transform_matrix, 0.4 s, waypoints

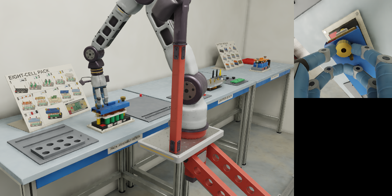R 689 129 993, -5 -9 -99, 89 -46 0, 19, tips 18 -16 146, 18 19 146, -18 5 141, -18 -5 141. Base. Camera -374 989 1430, 64 -72 -29, -74 -67 1
matrix: 0.453 0.890 -0.053 0.689 0.885 -0.456 -0.094 0.129 -0.108 -0.004 -0.994 0.993; gripper: 0.019; thumb: 0.018 -0.016 0.146; index: 0.018 0.019 0.146; middle: -0.018 0.005 0.141; ring: -0.018 -0.005 0.141
base: 0.000 0.000 0.000

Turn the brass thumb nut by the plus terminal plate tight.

matrix: 0.574 0.816 -0.065 0.687 0.811 -0.578 -0.086 0.130 -0.108 -0.004 -0.994 0.993; gripper: 0.004; thumb: 0.019 0.012 0.131; index: 0.016 -0.022 0.122; middle: -0.018 -0.019 0.126; ring: -0.018 0.019 0.125
